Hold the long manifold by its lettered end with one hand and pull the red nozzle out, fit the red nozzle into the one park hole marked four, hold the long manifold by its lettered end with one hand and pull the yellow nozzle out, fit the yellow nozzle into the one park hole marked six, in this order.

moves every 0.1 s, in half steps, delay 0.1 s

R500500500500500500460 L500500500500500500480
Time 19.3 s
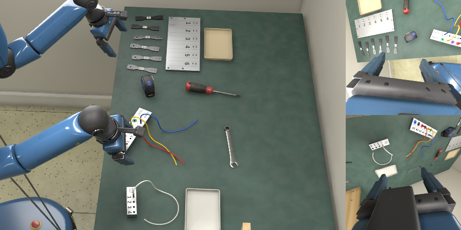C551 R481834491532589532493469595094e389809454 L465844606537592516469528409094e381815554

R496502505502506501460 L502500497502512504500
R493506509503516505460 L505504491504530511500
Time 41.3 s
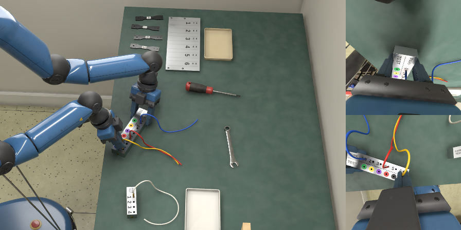C551 R470890532535594501503500400004e391830477 L484900566484593468590500456050e419832563

R502508501
R502508501
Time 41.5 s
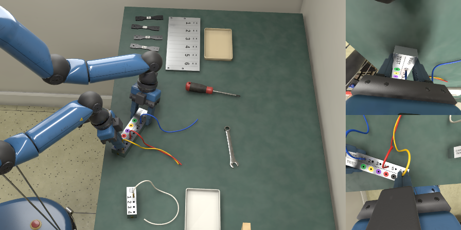C551 R470890532535594501503500400004e391830477 L484900566484593468590500456050e419832563

R502506501
hold
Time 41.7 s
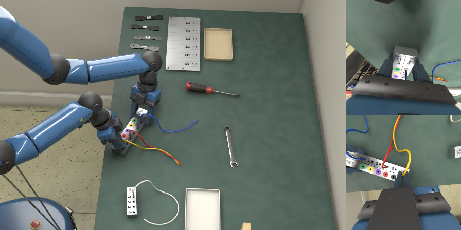C551 R470891532535594501503500400004e391830477 L484900566484593468590500456050e419832563

hold
R502506501
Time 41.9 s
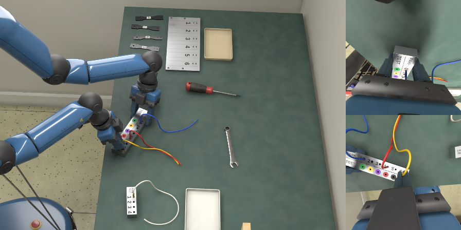C551 R470891532535594501503500400004e391830477 L484900566484593468590500456050e419832563

R502512501
R502514501
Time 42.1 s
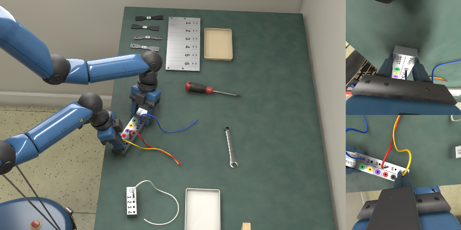C551 R470892532535594501503500400004e391830477 L484900566484593468590500456050e419832563

R502514501
R501514498
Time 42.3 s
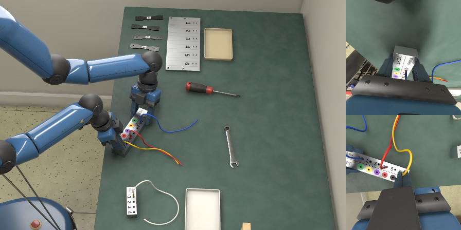C551 R470893532535594501503500400004e391830477 L484900566484593468590500456050e419832563

R500516497
R500520497
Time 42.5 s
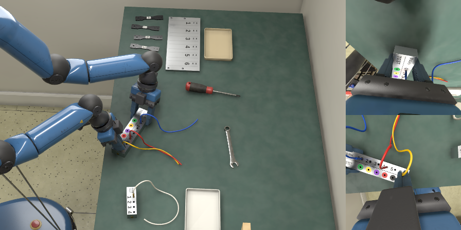C551 R470893532536593501503500400004e391830477 L484900566484593468590500456050e419832563

R498522496499500504500
R498522496
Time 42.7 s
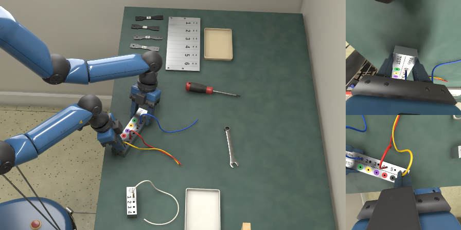C551 R470893532536593502504500400004e391830477 L484900566484593468590500456050e419832563

R497524495
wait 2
R500514497
R500504500499500504500
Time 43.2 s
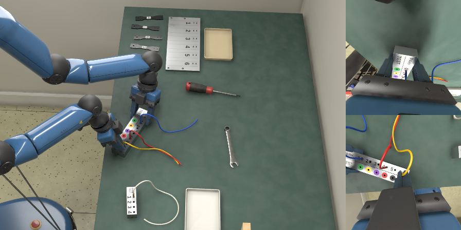C551 R470893532536593502504501400004e391830477 L484900566484593468590500456050e419832563

R502500501
R503498502
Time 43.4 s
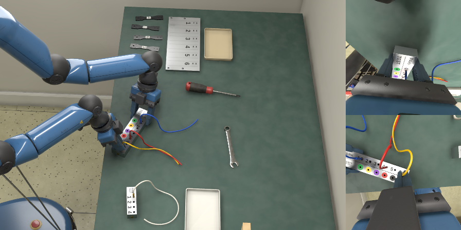C551 R470893532535594502504500400004e391830477 L484900566484593468590500456050e419832563

R503498502500500500500
hold
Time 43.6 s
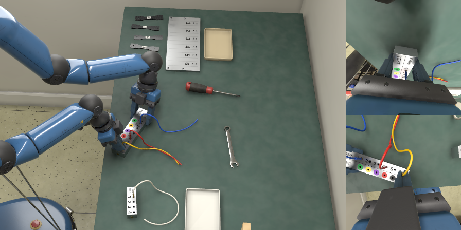C551 R470893532535594501504500400004e391830477 L484900566484593468590500456050e419832563

hold
R502500501
R502502501
hold
hold
R502502501500500500512
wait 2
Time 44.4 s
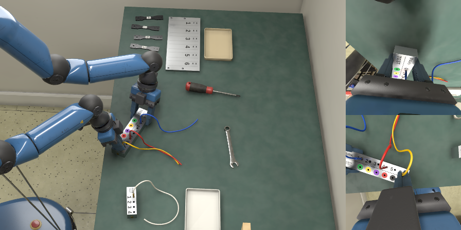C551 R470893532535594501504500400004e391830477 L484900566484593468590500456050e419832563

hold
hold
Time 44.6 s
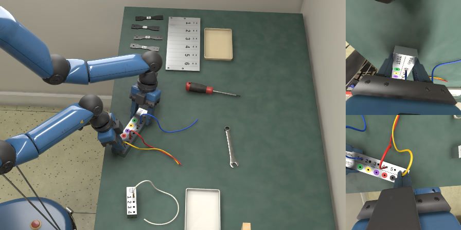C551 R470893532535594501504500400016e391830477 L484900566484593468590500456050e419832563

hold
R494496501
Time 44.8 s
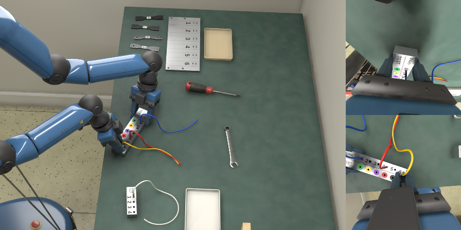C551 R470893532535594502504500400016e391830477 L484900566484593468590500456050e419832563

R478484498
R469476501
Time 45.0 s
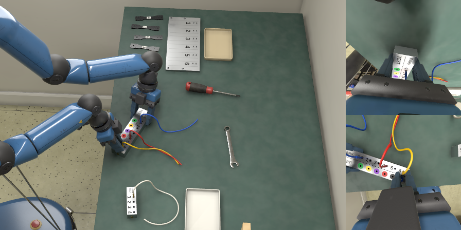C551 R467891532535594502504500400016e389831476 L484900566484593468590500456050e419832563

R471476505
R481484505
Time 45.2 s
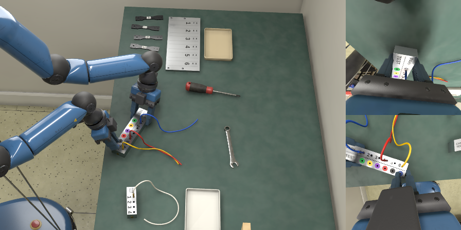C551 R463888532535594502504501400016e387832475 L484900566484593468590500456050e419832563

R492496504
hold
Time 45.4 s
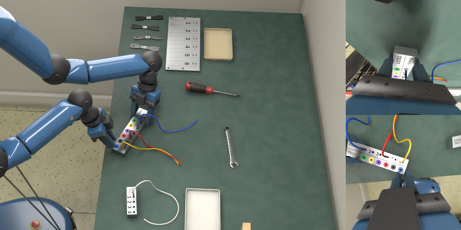C551 R462888532535594502504500400016e386833475 L484900566484593468590500456050e419832563

R503502500
hold
R500496497 L498514499500498500524
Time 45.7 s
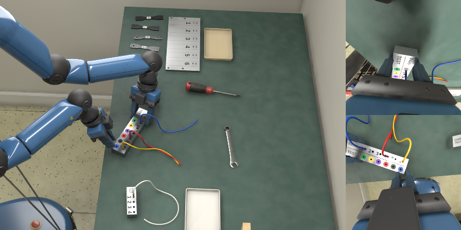C551 R462888532535594502504500400016e386833475 L484900566484593468590500456050e419832563

R493486489 L498508499
R483472479 L498504499
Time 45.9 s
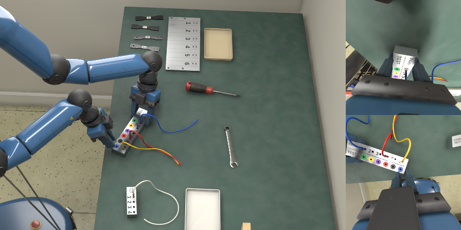C551 R462887532535594502504500400016e385834473 L484900566484593468590500456050e418832563

R474460469 L498502499
R469456462 L500498500
